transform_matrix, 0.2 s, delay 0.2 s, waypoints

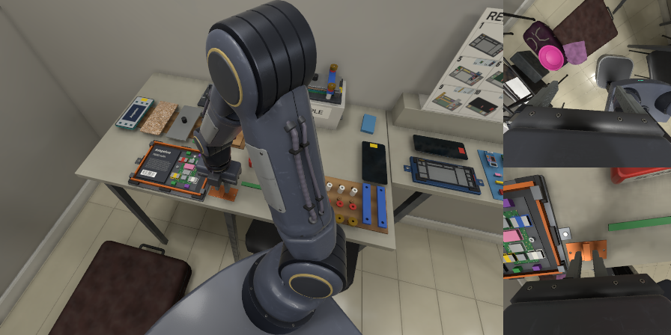R 378 -189 32, 0 0 -100, -79 -61 0, 20. L 276 406 365, 0 0 -100, 0 -100 0, 110. Base. Head -36 56. Camera 29 -41 674, 46 -33 -83, -59 -81 0
right matrix: 0.607 -0.795 0.002 0.378 -0.795 -0.607 0.004 -0.189 -0.002 -0.004 -1.000 0.032; gripper: 0.020
left matrix: 1.000 0.000 -0.002 0.276 0.000 -1.000 -0.001 0.406 -0.002 0.001 -1.000 0.365; gripper: 0.110
base: 0.000 0.000 0.000
head: -0.631 0.970

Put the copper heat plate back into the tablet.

right matrix: 0.607 -0.795 0.002 0.378 -0.795 -0.607 0.004 -0.188 -0.002 -0.004 -1.000 0.016
left matrix: 1.000 0.000 -0.001 0.276 0.000 -1.000 -0.001 0.406 -0.001 0.001 -1.000 0.365
base: 0.000 0.000 0.001
